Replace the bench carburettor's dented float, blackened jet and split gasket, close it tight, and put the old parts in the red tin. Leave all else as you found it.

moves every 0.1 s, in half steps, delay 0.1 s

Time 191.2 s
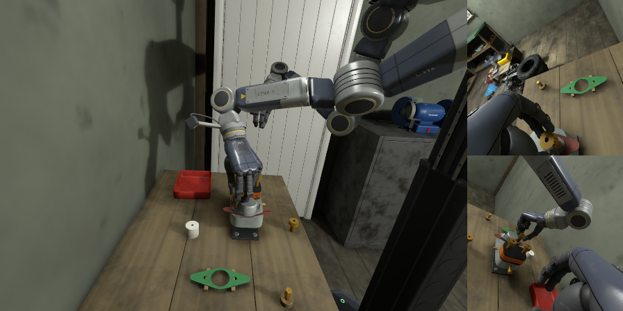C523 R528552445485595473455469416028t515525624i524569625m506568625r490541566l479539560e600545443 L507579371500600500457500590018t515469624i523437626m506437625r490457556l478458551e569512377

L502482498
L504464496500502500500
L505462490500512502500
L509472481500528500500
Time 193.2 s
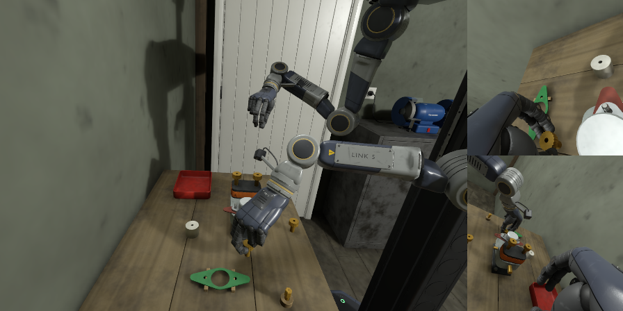C523 R528552445485595473455469416028t515525624i524569625m506568625r490541566l479539560e600545443 L515596349500600500581500558017t514470624i524437625m506437625r490457556l478458551e613545340

hold
hold
Le501498510
L502496500t503485496m500508498
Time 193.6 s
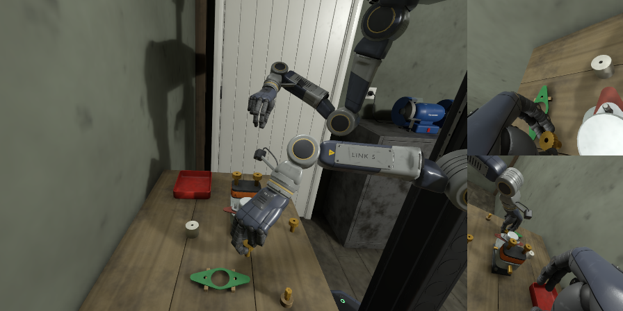C523 R528552445485595473455469416028t515525624i524569625m506568625r490541566l479539560e600545443 L515596349500600500581500558017t514470624i524437625m506437625r490457556l478458551e613545340

hold
hold
hold
L502510500
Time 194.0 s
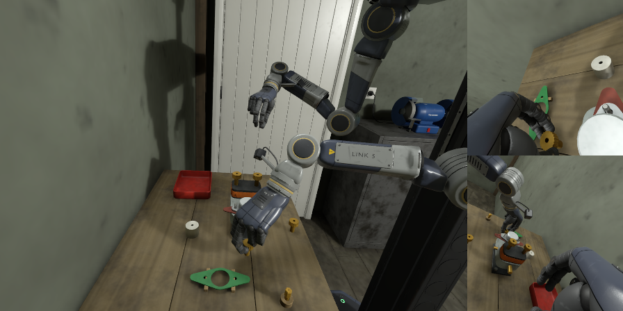C523 R529552445485595473455469416028t515525624i524569625m506568625r490541566l479539560e600545443 L515596349500600500581500558018t515470624i524437625m506437626r490457556l478458551e613545341

L502520500t501488497i499506499m500505498
L502514498t500496499i500502499m500502499
Lt500501500i500499500m500499500
Lt500502500i500498500m500498500
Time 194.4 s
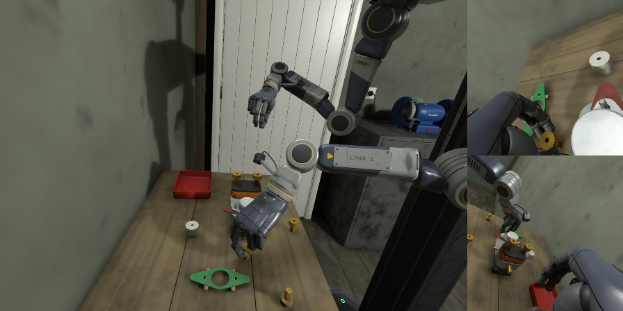C523 R528552445485595473455469416028t515525624i524569625m506568625r490541566l479539560e600545443 L515599349500600500581500558019t515470624i524437625m506437626r490457556l478458551e613545341

Lt500503500i500497500m500497500
Lt500504500i500496500m500496500
Lt500503500
Lm500497500r500501502l500501501
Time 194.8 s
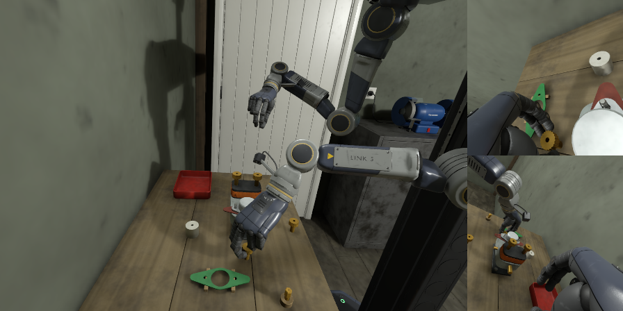C523 R529552445485595473455469416028t515525624i524569625m506568625r490541566l479539560e600545443 L515599349500600500581500558026t515474624i524433625m506433626r490457556l478458551e613545341

Lr500502506l501502505
Lr500501504l500501504
Lr500503504l500501503
Lr500502504l500500502
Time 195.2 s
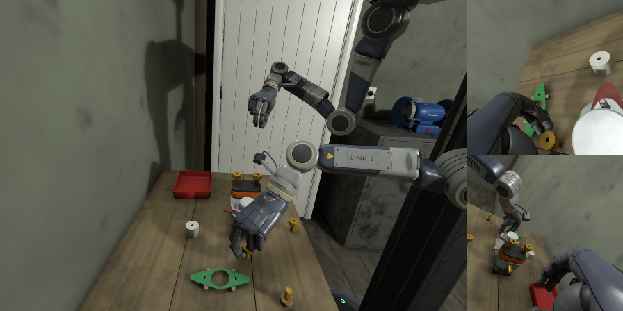C523 R529552445485595473455469416028t515525624i524569625m506568625r490541566l479539560e600545443 L515599349500600500581500558029t515475624i524432625m506431626r490459561l478460555e613545341

hold
L502496500
L502478500r500500502l500500502
L502456500t500504500i500495500m500496499
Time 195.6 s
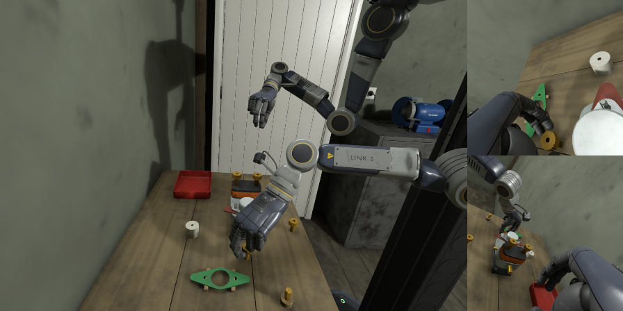C523 R528552445485595473455469416028t515525624i524569625m506568625r490541566l479539560e600545443 L515598349500600500581500558029t515475624i524432625m506431626r490461564l478460557e613545341

L502434500500498500500t500512500i500487500m500488499r500499501
L502420506500492500500t500512500m500488500r500499501l501500501
L502424522502472500500t500509500
L501440540500448500500i500497500
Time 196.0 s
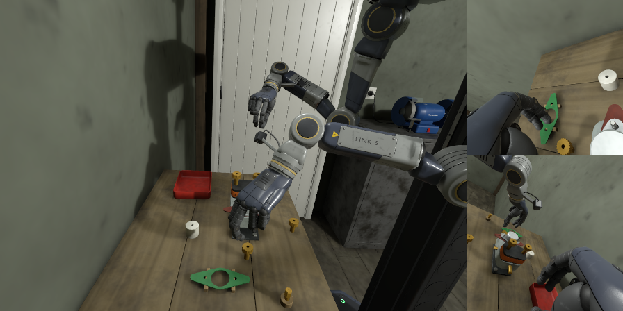C523 R529552445485595473455469416028t515525624i524569625m506568625r490541566l479539560e600545443 L515583350500600500578500562051t515486624i524420625m506420625r490460566l479460558e612544344

L503458558500428498500l500501501e454452628
L501470566500418498500e444436627
L501476564500420500500e436432606
L501480556498430500500e438434577
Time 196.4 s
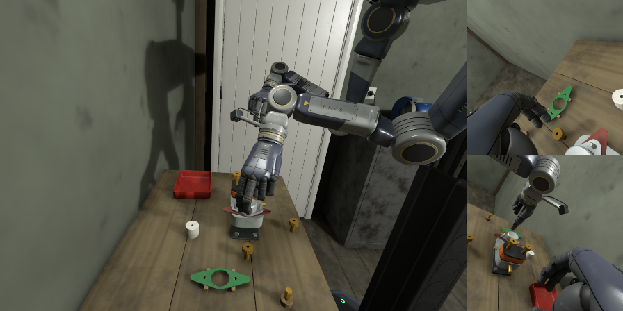C523 R528552445485595473455469416028t515525624i524569625m506568625r490541566l479539560e600545443 L515575363500600501534499594055t515488624i524418625m506418625r490460566l479461559e603535368

L501494538498450500500
L502508522500468502500
L503522508502484500500
L504526502
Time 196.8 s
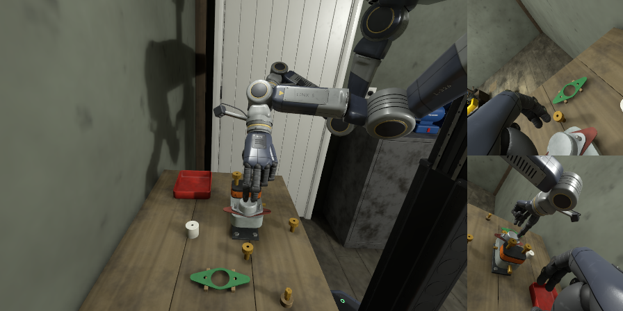C523 R528552445485595473455469416028t515525624i524569625m506568625r490541566l479539560e600545443 L515575371500600500501500600055t515488624i524418625m506418625r490460566l479461560e593525379

L504518500
hold
hold
hold
L502512498
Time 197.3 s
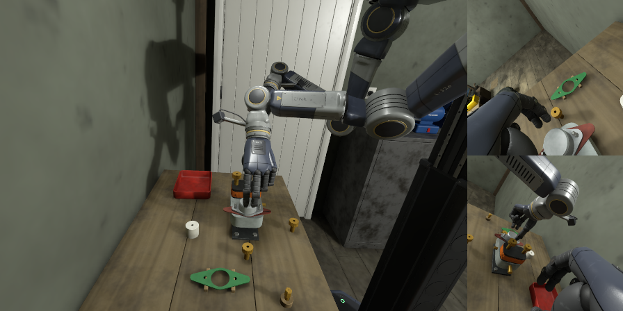C523 R529552445485595473455469416028t515525624i524569625m506568625r490541566l479539560e600545443 L515578371500600500500500600055t515488624i524418625m506418625r490460566l479461560e592525379

L502526498
L502530496
L502528498
L502516498
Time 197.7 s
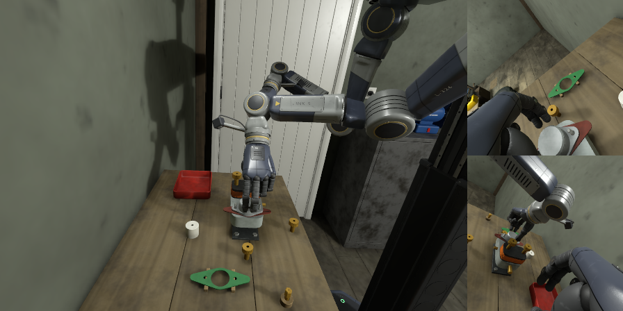C523 R529552445485595473455469416028t515525624i524569625m506568625r490541566l479539560e600545443 L515582371500600500500500600055t515488624i524418625m506418625r490460566l479461560e591525378

hold
hold
Lt500495500i500504500m500504500
Lt500489500i500511500m500511500
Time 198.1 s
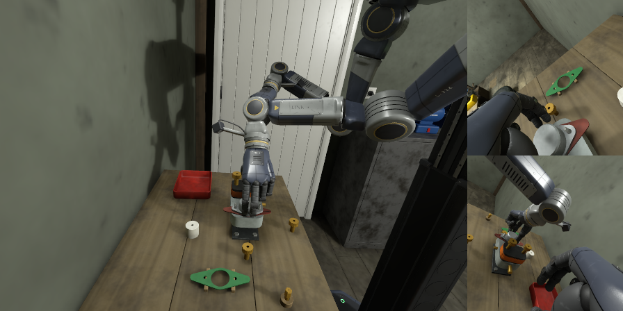C523 R529552445485595473455469416028t515525624i524569625m506568625r490541566l479539560e600545443 L515585371500600500501500600055t515488624i524418625m506418625r490460566l479461560e591526377

Lt500494500i500503500m500503500r500500499
Lt500498500i500502500m500502500r499500500
Lt500497499i499502499m500502499
Lt501489498i499508499m500508498r500500498l500499498
Lt501482496i499511498m500510497r500500497l501500497
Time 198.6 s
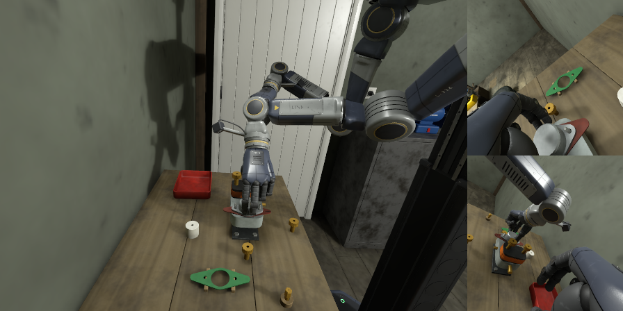C523 R528552445485595473455469416028t515525624i524569625m506568625r490541566l479539560e600545443 L515584371500600500501500600043t515482624i524424625m506424625r490460566l478461560e591526377

Lt501481496m500510497l501499497
Lt501480496i499510499r500500497l501499497
Lm500510498r500500497
Li499510498l500500498
